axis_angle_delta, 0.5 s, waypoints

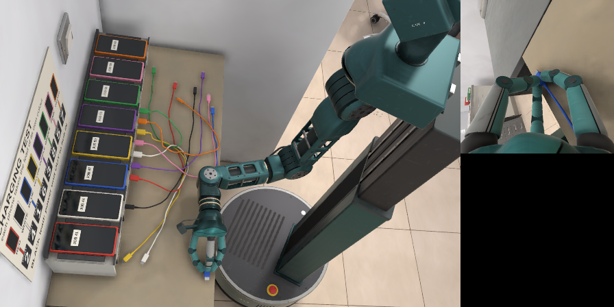R 203 405 25, -39 75 -54, 24 -48 -84, 6, tips 0 -3 146, 13 8 152, -13 8 151. Base. Camera 205 733 1228, 7 -49 -87, -89 -41 17

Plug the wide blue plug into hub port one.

position: 0.0 0.0 2.1; rotation: 0.98 0.11 -0.19 0.1; gripper: 0.1; thumb: 0.0 0.1 0.0; index: -1.7 -1.0 -1.0; middle: 1.6 -1.0 -0.9
base: 0.0 0.0 0.0
